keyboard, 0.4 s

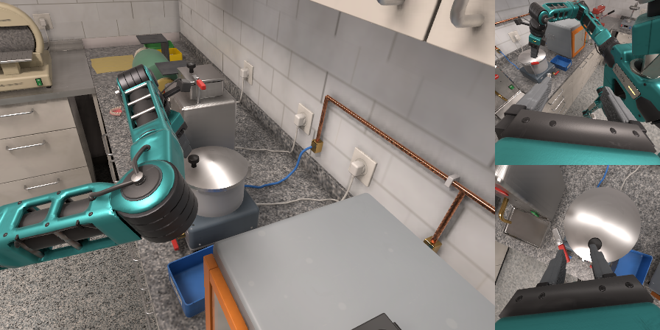R -145 450 659, 23 91 36, 85 -1 -52, 46. L -590 272 652, 74 45 -51, -61 12 -78, 94. Camera 706, 3 60 80, 100 -6 0

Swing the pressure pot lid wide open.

R> d31 f17 s8 i3 e9 l1 x6
